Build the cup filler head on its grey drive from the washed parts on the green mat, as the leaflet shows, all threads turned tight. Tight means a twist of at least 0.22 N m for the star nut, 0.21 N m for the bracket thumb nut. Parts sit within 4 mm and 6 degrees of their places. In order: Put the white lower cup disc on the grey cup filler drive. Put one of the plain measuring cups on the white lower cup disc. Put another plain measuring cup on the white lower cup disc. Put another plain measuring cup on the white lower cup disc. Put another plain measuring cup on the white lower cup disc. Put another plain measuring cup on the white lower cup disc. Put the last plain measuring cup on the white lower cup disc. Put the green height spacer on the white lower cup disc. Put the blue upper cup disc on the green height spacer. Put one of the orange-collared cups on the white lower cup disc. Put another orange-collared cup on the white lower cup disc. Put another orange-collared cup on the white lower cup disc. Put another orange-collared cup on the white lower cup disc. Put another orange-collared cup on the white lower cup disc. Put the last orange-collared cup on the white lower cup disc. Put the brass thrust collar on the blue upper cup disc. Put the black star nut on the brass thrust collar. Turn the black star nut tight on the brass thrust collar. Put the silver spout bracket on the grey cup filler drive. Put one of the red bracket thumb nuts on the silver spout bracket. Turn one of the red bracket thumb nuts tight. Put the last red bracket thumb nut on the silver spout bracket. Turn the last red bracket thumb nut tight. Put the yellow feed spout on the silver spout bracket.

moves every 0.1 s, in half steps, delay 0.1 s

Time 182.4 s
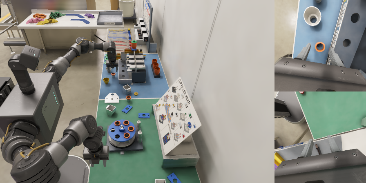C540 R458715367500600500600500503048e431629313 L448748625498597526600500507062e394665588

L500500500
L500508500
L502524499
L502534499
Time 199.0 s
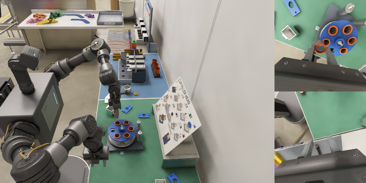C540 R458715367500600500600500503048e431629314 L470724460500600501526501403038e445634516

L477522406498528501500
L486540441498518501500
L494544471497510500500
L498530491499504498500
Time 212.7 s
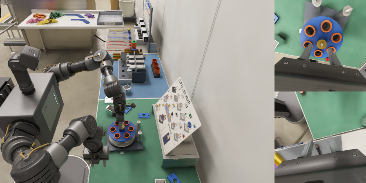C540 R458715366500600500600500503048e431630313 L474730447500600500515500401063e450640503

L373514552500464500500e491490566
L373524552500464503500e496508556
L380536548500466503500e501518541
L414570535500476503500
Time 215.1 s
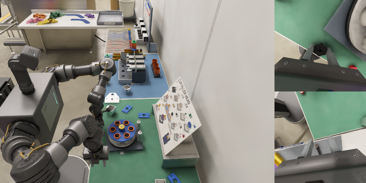C540 R458715366500600500600500503048e431630313 L440764461500600500545500411041e456665511

L500500500500500500490
L500500500500500500490
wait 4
L502476496500488500500
L505452490500474500500
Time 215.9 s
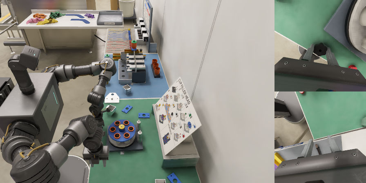C540 R458715367500600500600500503048e431630313 L440763461500600500546500411040e456664511

L510434484500450500500
L512430477500430500500
L515430474500418500500e488444489
L516434473500414500500e487446488
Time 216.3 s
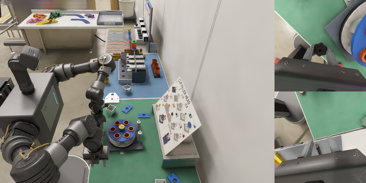C540 R458715367500600500600500503048e431629313 L442750457500600500576500435040e454653510

L523438472500412500500e488454489
L529444475500414500500e490466495
L538450477500414500500e492472494
L542458482500414500500e488466489
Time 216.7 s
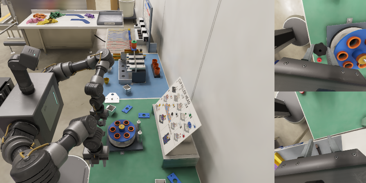C540 R458715366500600500600500503048e431629313 L447738452500600500600500490040e451645508

L551462482500414500500e485460486
L555466484500414500500e490472488
L562470486499414498500e497490487
L565474486499414498500e500496484
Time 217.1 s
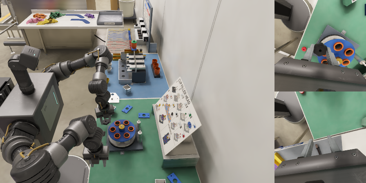C540 R458715366500600500600500503048e431629313 L457731448499600500587500549040e449640505

L569476488500414500500e495486476
L570478489500414500500e495488470
L570482489502414499500e499500469
L565488489500420497500e507514468
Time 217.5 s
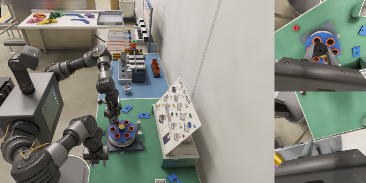C540 R458715367500600500600500503048e431629313 L470726446499600500550500586040e449638501

L549506492499440498500e509520477
L533522495499462498500
L516520500500482500500
hold
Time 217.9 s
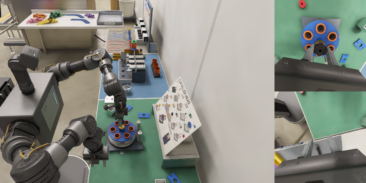C540 R458715366500600500600500503048e431629313 L481728444500600500507500600040e451643496

hold
hold
hold
L500500500
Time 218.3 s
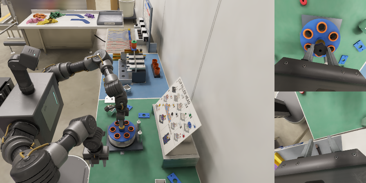C540 R458715367500600500600500503048e431629313 L481728444500600500506500600040e451643496

L500502500
L499504498500502500500
L499506498500514500500
L498506501500530500500
L498506501500538500500
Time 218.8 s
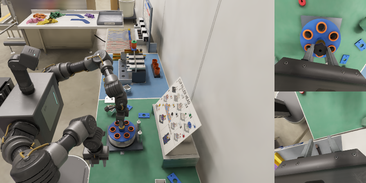C540 R458715366500600500600500503048e431629313 L481729444500600500516500599040e451643496

L500506500500540500500
L500506500500538500500
L500506500500540500500
L500508500500540500500
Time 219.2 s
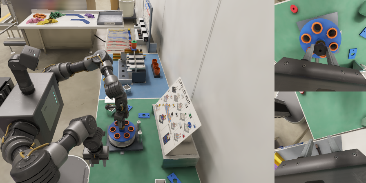C540 R458715366500600500600500503048e431629313 L481730444500600500539500592040e451643495

L500508500499536498500
L500504500499524498500
hold
hold
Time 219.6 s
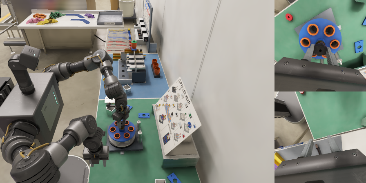C540 R458715367500600500600500503048e431629313 L481731444500600500558500582040e450642495

hold
L500502500500548500500e493484492
L500502500500596500500
L500502500500622500500
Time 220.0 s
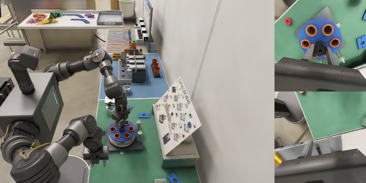C540 R458715367500600500600500503048e431629313 L481731444500600500580500559040e449640494

L500502500500624500500e485472486
L502502499500624500500
L502502499500624500500
L502502499500624500500
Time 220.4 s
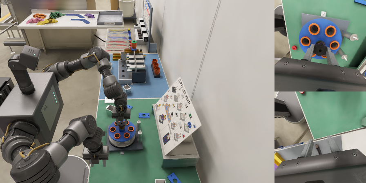C540 R458715367500600500600500503048e431629313 L481731444500600500597500477040e446634491

L502502499500624500500
L502502499500624500500e495492494
L502502499500624500500e499498498
L502502499500624500500e501502504
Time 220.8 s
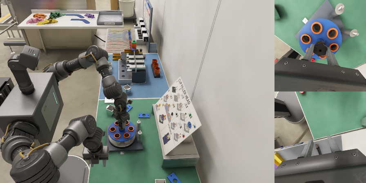C540 R458715367500600500600500503048e431629313 L481731444500600500545500410040e445632489

L502502499500624500500e501502502
L502502499500622500500e500502500
L502502499500622500500e500502500
L502502499500626500500e501504502
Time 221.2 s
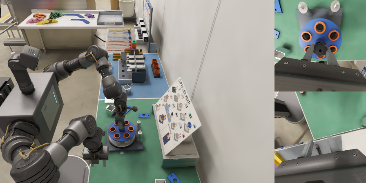C540 R458715367500600500600500503048e431630313 L481732444500600500461500408040e445632489

L502502499500626500500e501502502
L502502499500622500500e502500499
L502502499500622500500e503502500
L502502499500626500500e501502502
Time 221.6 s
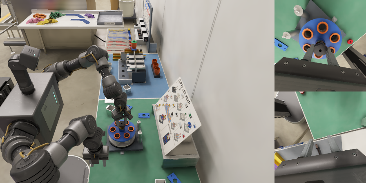C540 R458715367500600500600500503048e431629313 L481732444500600500408500461040e445632489

L502502499500624500500e499500498
L500502497500624500500e499500498
L500502497500624500500e500500497
L502502499500624500500e500500497
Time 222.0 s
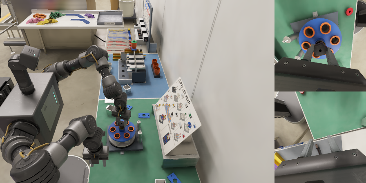C540 R458715367500600500600500503048e431629313 L481732444500600500417500555040e445632489

L500502500500616500500
L500502500500574500500
L502502499500532500500
hold
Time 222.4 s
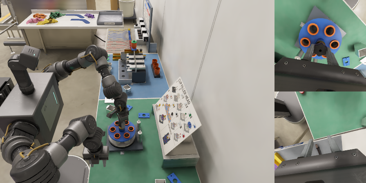C540 R458715366500600500600500503048e431629313 L481732444500600500458500591040e444630488

hold
hold
L500500500500500500500
hold
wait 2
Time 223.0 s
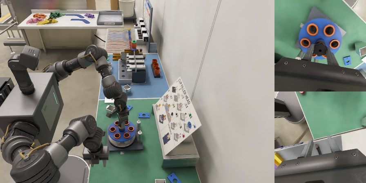C540 R458715366500600500600500503048e431629313 L481732444500600500459500591040e444630488

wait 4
L500500500500500500510
hold
hold
hold
L500500500500488500500
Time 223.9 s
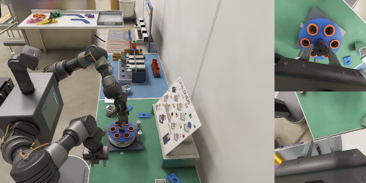C540 R458715366500600500600500503048e431629313 L481732444500600500459500591050e444630488

L500500500500444500500
L500502500500402500500
L500502500500380500500
L500500500500376500500
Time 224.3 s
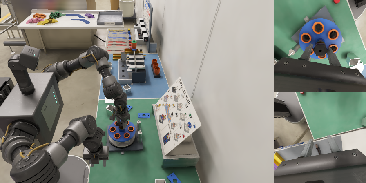C540 R458715366500600500600500503048e431629313 L481732444500600500416500555050e446634491

L500500500500376500500
L500500500500376500500
L500500500500376500500
L498500501500376500500
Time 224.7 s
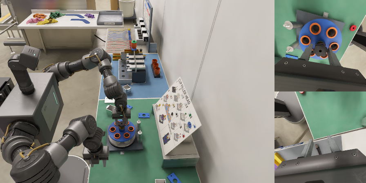C540 R458715366500600500600500503048e431629313 L481732444500600500402500482050e449638493

L498500501500378500500
L500500500500376500500e510522505
L500500500501374502500e503508497
L500500500500376500500e502504499
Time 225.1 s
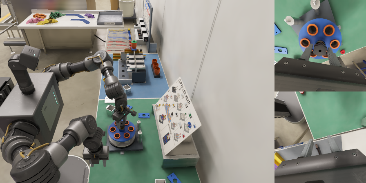C540 R458715367500600500600500503048e431629313 L481732444500600500460500408050e451644496

L499500498500376500500e499498498
L498500501500378500500e499498498
L500500500500376500500e500500497
L500500500500376500500e499496498
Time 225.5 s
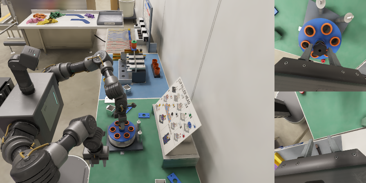C540 R458715367500600500600500503048e431630313 L481732444500600500545500411050e451644496

L500500500500376500500
L498500501500376500500e500500500
L498500501500376500500e500500500
L500500500500378500500e497494497
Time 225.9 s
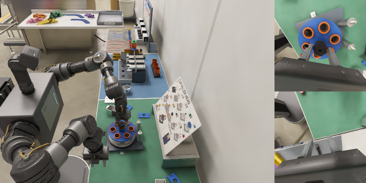C540 R458715367500600500600500503048e431629313 L481732444500600500597500477050e451644496

L500500500500376500500e499498498
L500498500500376500500e500500500
L500498500500376500500e500500500
L500500500498386501460e501502502
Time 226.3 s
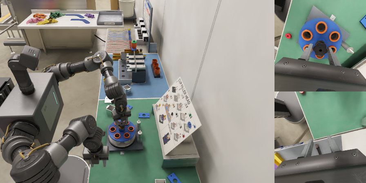C540 R458715366500600500600500503048e431629313 L481732444500600500580499560050e451644495

L498500501498430501460
L498500501500474500460
L500500500500496500460
L499500498500500500490
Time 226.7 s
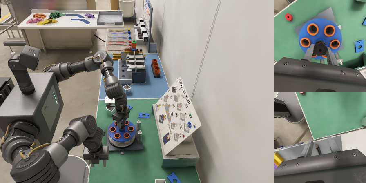C540 R458715367500600500600500503048e431629313 L481732444500600500558500582040e451644496

L499500498500500500490
L499500498500512500490
L499500498500554500500
L499500498500596500500
L500500500500620500500e487470488
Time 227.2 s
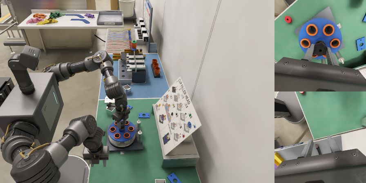C540 R458715367500600500600500503048e431629313 L481732444500600500575500566040e451643495

L500500500500624500500
L500500500500624500500
L500500500500626500500
L500500500500624500500e484472482
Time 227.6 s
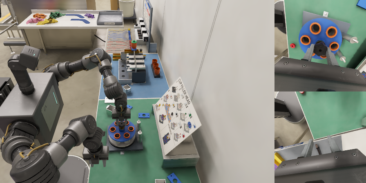C540 R458715366500600500600500503048e431629313 L481732444500600500599500485040e448637492

L502500499500624500500
L502500499500622500500
L502500499500624500500e491486489
L502500499500624500500e499496498
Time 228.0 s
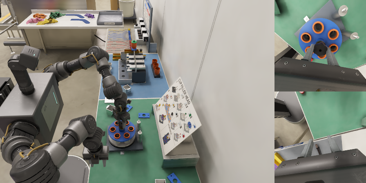C540 R458715367500600500600500503048e431630313 L480732444500600500553500415040e445632489

L502500499500626500500e501500502
L502500499500624500500e500500500
L502500499500626500500e500502500
L503500497500626500500e501502502
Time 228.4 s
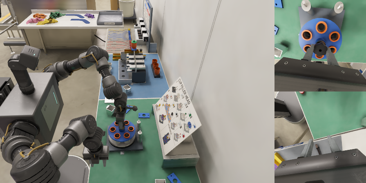C540 R458715367500600500600500503048e431630313 L480732444500600500469500405040e445632489

L503500497500626500500e500500500
L503502497500622500500e500500500
L502502496500624500500e500502500
L502502496500624500500e500500500
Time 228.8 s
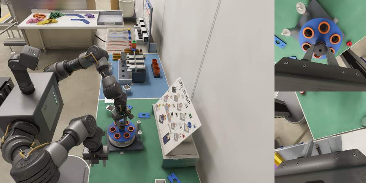C540 R458715367500600500600500503048e431629313 L481732444500600500407500463040e445632489

L500502497500626500500e500500500
L500502497500624500500e501504502
L500502497500624500500
L500502497500624500500e500500497
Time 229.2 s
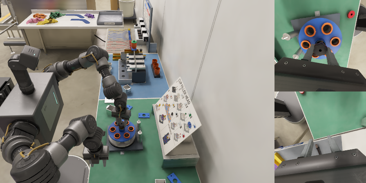C540 R458715367500600500600500503048e431630313 L481732444500600500412500548040e445632489

L500502497500618500500
L500500497500598500500
L500500497500568500500
L500500497500536500500
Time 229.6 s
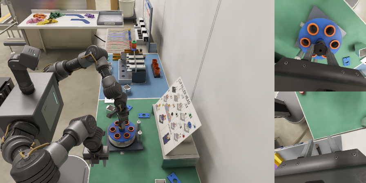C540 R458715367500600500600500503048e431629313 L481732444500600500468500595040e444630488

hold
hold
L499500498500498500510
hold
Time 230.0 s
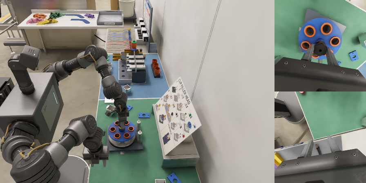C540 R458715367500600500600500503048e431629313 L481732444500600500478500598040e443630487

hold
L500500500
hold
L500500500500470500500
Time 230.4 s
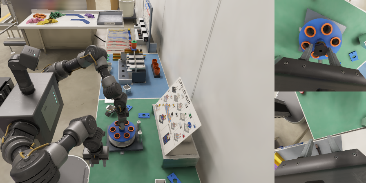C540 R458715366500600500600500503048e431629313 L481732444500600500478500597050e444630487

L500500500500422500500
L501500502500388500500
L501500502500376500500
L500500500500376500500
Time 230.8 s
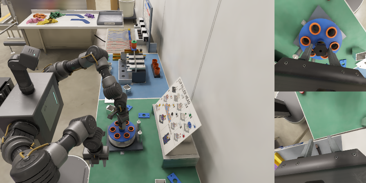C540 R458715366500600500600500503048e431629313 L481732444500600500429500571050e446634490

L500500500500376500500
L499500498500376500500
L500500500500378500500
L498500501500376500500
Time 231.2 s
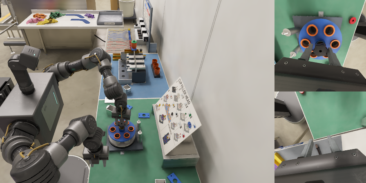C540 R458715366500600500600500503048e431629313 L481732444500600500400500491050e449640494

L498500501500376500500
L500500500500376500500
L500500500500376500500e503508500
L500500500500376500500e499498498
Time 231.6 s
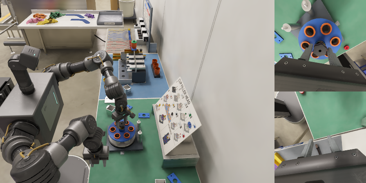C540 R458715367500600500600500503048e431629313 L481732444500600500443500418050e451645496

L497500500500376500500e499496496
L498500501500376500500e500498497
L501500502500376500500e502502499
L501500502500378500500e499498498
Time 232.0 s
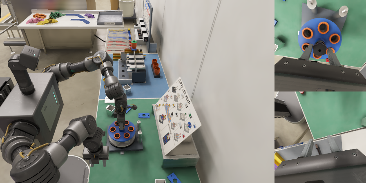C540 R458715366500600500600500503048e431629313 L481732444500600500526500403050e451644495

L500500500500376500500e500502500
L499500498500378500500e499498498
L500500500500374500500e499496498
L498500501500376500500e500500500
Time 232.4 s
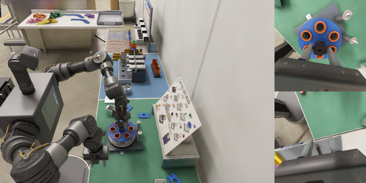C540 R458715366500600500600500503048e431629313 L481732444500600500590500457050e451644495

L498498501500376500500e501504502
L500500500500376500500e501504502
L500500500500376500460e500498500
L500500500498406501460
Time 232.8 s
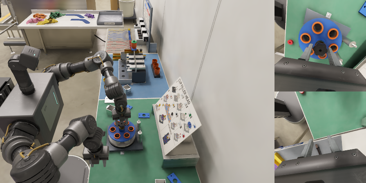C540 R458715367500600500600500503048e431629313 L481732444500600500595500532050e451644495

L500500500498452501460e500500500
L497500500500486500460
L497500500500500500490
L497500500500532500490
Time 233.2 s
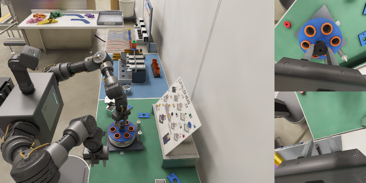C540 R458715367500600500600500503048e431629313 L481732444500600500573500569041e451644495

L499500498500578500490
L500500500500612500500e490474488
L500500500500624500500
L500500500500624500500
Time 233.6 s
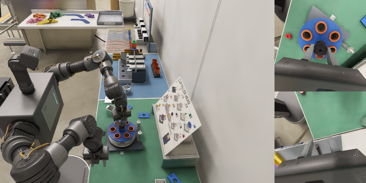C540 R458715367500600500600500503048e431629313 L481732444500600500598500519041e449640494

L500500500500626500500e484470482
L500500500500626500500
L503500500502624499500
L503500500502624499500
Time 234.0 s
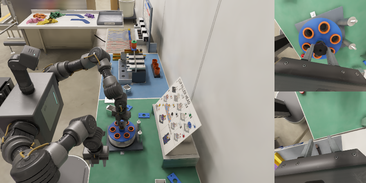C540 R458715367500600500600500503048e431629313 L480732444500600500578500437041e446634491

L503500500500624500500e491486489
L503500500499622498500e499498498
L503500497499624498500e501502502
L503500497499624498500e500500500
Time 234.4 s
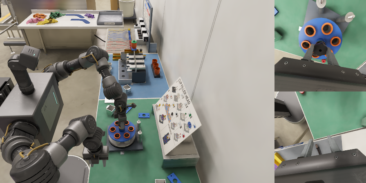C540 R458715367500600500600500503048e431630313 L480732444500600500502500400040e445633489

L503500497499624498500e502502499
L503500497499624498500e500498500
L503500497499624498500e499496498
L502500496500626500500e500500500
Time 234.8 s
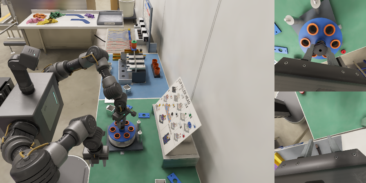C540 R458715367500600500600500503048e431629313 L480732444500600500433500426040e445633489

L502500496500624500500e501504502
L502500496498624501500e500502500
L500500494498624501500e501502502
L500500494498624501500e503504503
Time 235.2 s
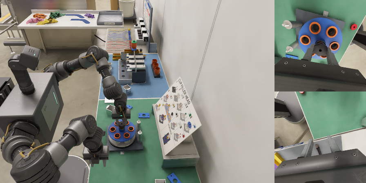C540 R458715367500600500600500503048e431630313 L481732445500600500401500515040e445632489

L499500496498626501500
L499500496500624500500
L499500496500626500500
L499500496500594500500
